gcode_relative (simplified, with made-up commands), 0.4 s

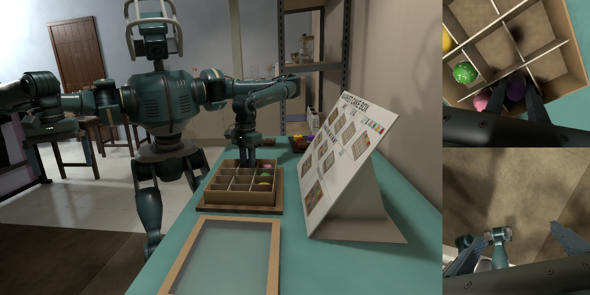R 397 -338 163, 0 0 -100, -1 -100 0, 110. L 387 198 42, 1 0 -100, -97 -23 -1, 31. Base. Camera 1153 -169 373, -90 32 -29, 36 93 -9

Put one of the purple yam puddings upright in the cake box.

T2 G91 G1 X-0.3 Y-0.2 Z-8.6 A0.0 B0.0 C0.0 S39.5
